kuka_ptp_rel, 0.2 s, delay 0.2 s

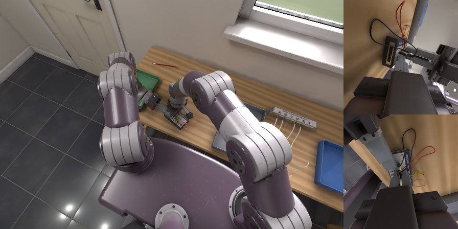R joints -50 54 30 65 1 31 -22, 354 167 54, 0 1 -100, 95 -31 0, 11. L joints 36 79 26 63 -137 -81 101, 344 207 43, -15 -94 -31, -1 -31 95, 0. Torso joints 790. Camera -4 27 844, 39 18 -90, 42 -91 0

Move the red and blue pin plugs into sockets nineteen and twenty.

R: PTP_REL {A1 0.11, A2 -1.17, A3 0.02, A4 0.76, A5 0.02, A6 0.36, A7 -0.12}
R: GRIP(0.0)
L: PTP_REL {A1 -0.04, A2 -0.12, A3 0.08, A4 0.12, A5 0.05, A6 0.11, A7 -0.06}
